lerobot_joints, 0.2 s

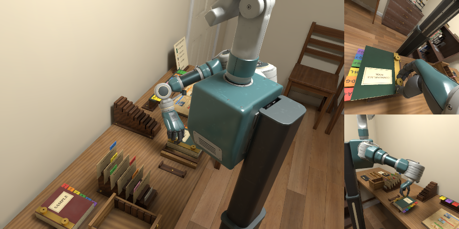R joints 69 43 -101 102 104 -82 -114, 343 -120 76, 1 -1 -100, -98 17 -1, 17, tips 15 29 125, 24 60 126, 6 62 125, -10 40 66, -21 39 59. Torso joints 793. Base. Camera -296 642 955, 53 -60 -60, -70 -71 9
{"j1.pos": 68.8, "j2.pos": 42.6, "j3.pos": -101.4, "j4.pos": 102.1, "j5.pos": 103.5, "j6.pos": -81.9, "j7.pos": -114.0, "grip.pos": 17, "thumb_x.pos": 14.8, "thumb_y.pos": 29.1, "thumb_z.pos": 124.7, "index_x.pos": 24.4, "index_y.pos": 60.0, "index_z.pos": 125.7, "middle_x.pos": 6.2, "middle_y.pos": 61.8, "middle_z.pos": 125.3, "ring_x.pos": -9.7, "ring_y.pos": 40.1, "ring_z.pos": 66.0, "little_x.pos": -21.2, "little_y.pos": 38.7, "little_z.pos": 59.4, "t1.pos": 793.1, "forward.pos": 0.0, "left.pos": 0.0, "turn_left.pos": 0.0}

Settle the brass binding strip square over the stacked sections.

{"j1.pos": 68.8, "j2.pos": 42.6, "j3.pos": -101.4, "j4.pos": 102.0, "j5.pos": 103.5, "j6.pos": -81.9, "j7.pos": -114.1, "grip.pos": 0, "thumb_x.pos": 15.7, "thumb_y.pos": 42.0, "thumb_z.pos": 121.7, "index_x.pos": 23.5, "index_y.pos": 57.6, "index_z.pos": 124.8, "middle_x.pos": 6.2, "middle_y.pos": 55.9, "middle_z.pos": 124.1, "ring_x.pos": -9.7, "ring_y.pos": 40.1, "ring_z.pos": 64.0, "little_x.pos": -21.2, "little_y.pos": 39.7, "little_z.pos": 57.4, "t1.pos": 793.1, "forward.pos": -0.1, "left.pos": 0.0, "turn_left.pos": 0.0}
